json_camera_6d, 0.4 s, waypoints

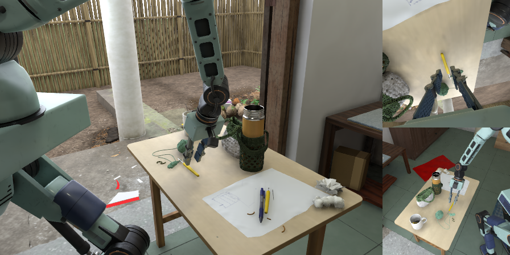R 6 95 915, -20 69 70, -86 22 -46, 28. Camera 489, -4 -93 -38
{"arm": {"position": [0.006, 0.095, 0.915], "rotation": [0.468, 0.694, -0.546, -0.860, 0.217, -0.461], "gripper": 0.028}}

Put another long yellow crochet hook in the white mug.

{"arm": {"position": [0.007, 0.128, 0.928], "rotation": [0.467, 0.694, -0.548, -0.861, 0.217, -0.460], "gripper": 0.021}}
